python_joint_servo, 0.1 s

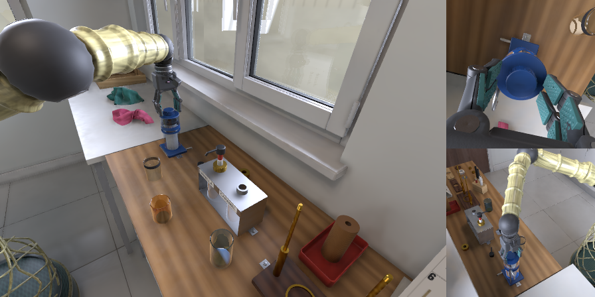R joints 122 44 57 88 113 82 144, 822 -315 203, 0 -1 -100, -95 32 -1, 66. Torso joints 525. Camera 298 -980 572, 67 48 -56, 61 -79 4
arm.servo_j([2.137, 0.773, 0.989, 1.539, 1.965, 1.436, 2.522])
arm.gripper.move(0.066)
torso.move(0.525)

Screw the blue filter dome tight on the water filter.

arm.servo_j([2.121, 0.782, 1.016, 1.540, 1.948, 1.447, 2.223])
